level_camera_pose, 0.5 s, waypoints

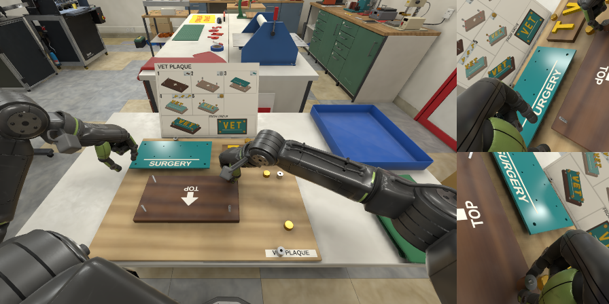R 6 476 370, 0 100 0, -64 0 77, 5, tips 16 33 124, 16 61 125, 6 45 63, -10 43 56, -22 42 51. L -275 369 337, 0 100 -1, -57 -1 -82, 17, tips 15 -25 125, 15 -69 125, 6 -44 74, -10 -40 66, -21 -39 60. Base. Camera 533, 0 70 71, 100 0 0
R502619342500600500436500577005t500500500i500500500m500500500r500500500l500500500 L431592334500600499443499418017t500500500i500500500m500500500r500500500l500500500 B500500500

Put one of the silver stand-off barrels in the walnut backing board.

R502621342500600500436500577000t501510497i502490497r500499500 Lr500500501
